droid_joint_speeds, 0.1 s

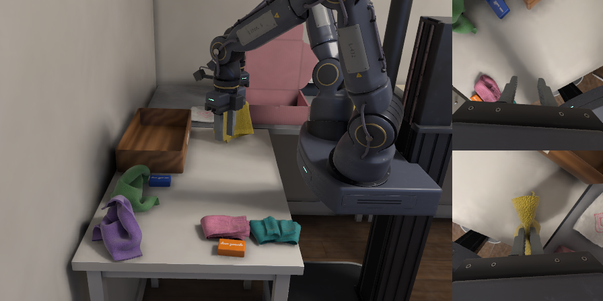R joints 33 18 33 118 -38 53 -9, 378 -265 906, 0 0 -100, 53 -85 0, 9. L joints -26 27 -4 106 -20 57 -5, 413 88 943, 0 0 -100, -65 -76 0, 38. Torso joints 481. Base. Camera 440 1113 1371, -3 -91 -42, -100 2 3

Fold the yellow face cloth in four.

[0.15, 0.04, 0.10, -0.15, 0.02, 0.04, -0.79, 0.95, 0.00, 0.00, 0.00, 0.00, 0.00, 0.00, 0.00, 0.66, 0.000, 0.000, 0.000, 0.00]
